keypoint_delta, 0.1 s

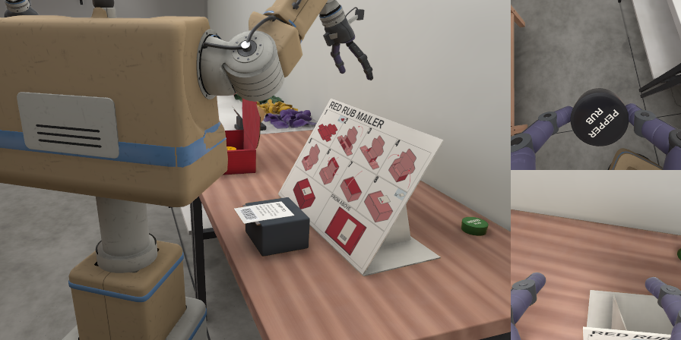R 266 167 1197, 46 87 20, 40 0 -92, 105, tips 0 -61 146, 0 60 147. L -681 135 1402, -9 87 49, 98 0 17, 48, tips 0 36 146, 0 -29 146. Base. Camera 502, 0 35 94, 100 0 0

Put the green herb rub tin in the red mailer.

R522512487501502502496503490t500500500i500500500 L499500500486501498515501503t500483496i500522493 B500500500
